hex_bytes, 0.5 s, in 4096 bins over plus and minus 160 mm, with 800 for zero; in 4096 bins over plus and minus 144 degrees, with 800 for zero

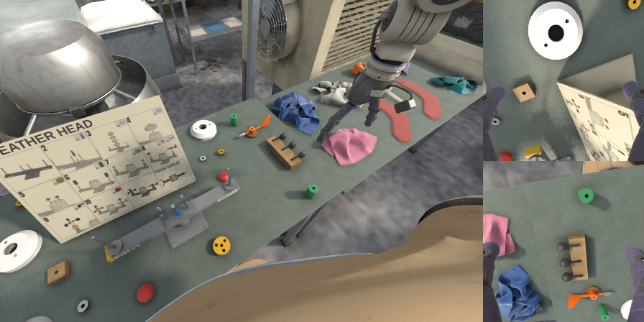R 265 347 354, 0 100 0, -93 0 -37, 126, tips 0 -74 146, 0 74 147. L -588 420 129, -2 100 9, -21 -9 97, 122, tips 0 70 146, 0 -69 147. Base. Camera 602, 0 81 59, 100 0 0

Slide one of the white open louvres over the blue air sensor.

7F7801802800802800000800800800800800800A357B4C948417FA80007E800800800800800800800800800
